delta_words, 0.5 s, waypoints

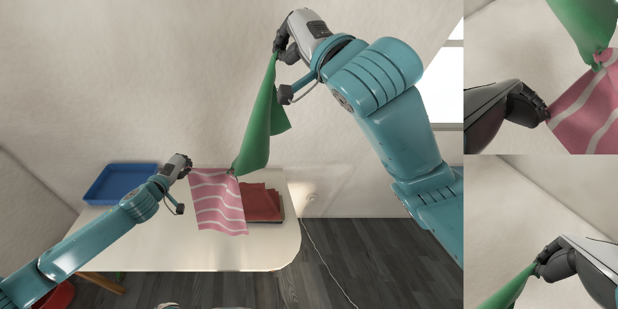R 104 89 427, -18 53 83, -11 -85 52, 0, tips 15 46 121, 22 55 126, 6 54 124. L -158 453 433, 17 74 65, -20 67 -72, 0, tips 19 -41 124, 21 -55 125, 6 -47 122. Base. Head 0 42. Camera 1011, 0 67 74, 100 0 0

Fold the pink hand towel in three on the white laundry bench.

R left 3 away 1 tipaway 0t506529482i498475486m499490494 L left 2 down 1 away 1 tipaway 0t502465480i499526487m499505497 B543585501
